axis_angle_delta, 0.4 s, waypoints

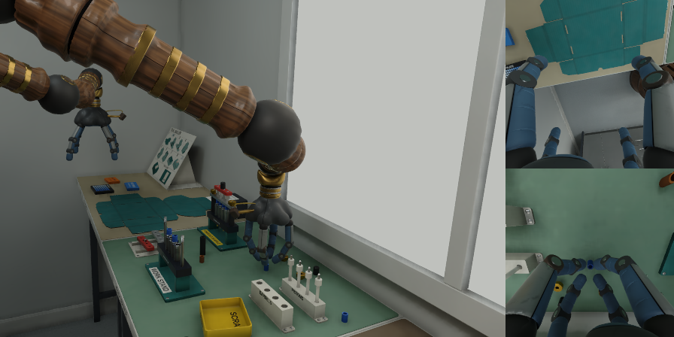R 730 -366 44, 0 0 -100, 98 19 0, 26, tips 0 -23 179, 23 0 179, 0 23 179, -23 0 179. L 823 446 240, 0 0 -100, 0 -100 0, 195, tips 0 110 179, 110 0 179, 0 -110 179, -110 0 179. Camera -232 -817 520, 87 46 -20, 47 -88 4

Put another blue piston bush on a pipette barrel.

right position: 0.1 0.2 -2.0; thumb: 0.0 0.0 0.0; index: 0.0 0.0 0.0; middle: 0.0 0.0 0.0; ring: 0.0 0.0 0.0
left position: 0.0 0.0 0.0; rotation: -0.63 -0.76 0.14 0.1
